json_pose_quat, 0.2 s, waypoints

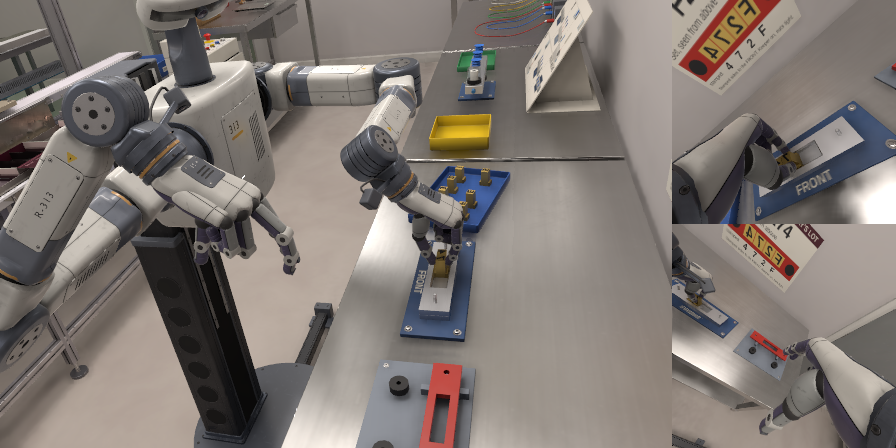R 335 -453 257, 0 0 -100, 100 0 0, 96, tips 15 -12 123, 24 105 124, 6 106 125, -10 40 66, -21 39 60. L 525 -151 54, 2 2 -100, -100 -3 -2, 4, tips 15 -32 124, 16 -57 125, 7 -45 63, -10 -43 56, -22 -42 51. Base. Camera 639 -942 612, -30 81 -51, 95 27 -14
{"right": {"position": [0.335, -0.453, 0.257], "rotation": [0.000, -0.707, -0.707, 0.000], "gripper": 0.096, "thumb": [0.015, -0.012, 0.123], "index": [0.024, 0.105, 0.124], "middle": [0.006, 0.106, 0.125], "ring": [-0.010, 0.040, 0.066], "little": [-0.021, 0.039, 0.060]}, "left": {"position": [0.525, -0.151, 0.054], "rotation": [0.013, -0.716, 0.698, 0.001], "gripper": 0.004, "thumb": [0.015, -0.032, 0.124], "index": [0.016, -0.057, 0.125], "middle": [0.007, -0.045, 0.063], "ring": [-0.010, -0.043, 0.056], "little": [-0.022, -0.042, 0.051]}, "base": [0.000, 0.000, 0.000]}

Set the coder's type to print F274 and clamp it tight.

{"right": {"position": [0.335, -0.454, 0.257]}, "left": {"position": [0.525, -0.151, 0.053], "gripper": 0.000, "thumb": [0.016, -0.038, 0.122], "index": [0.017, -0.052, 0.123], "little": [-0.021, -0.041, 0.051]}}
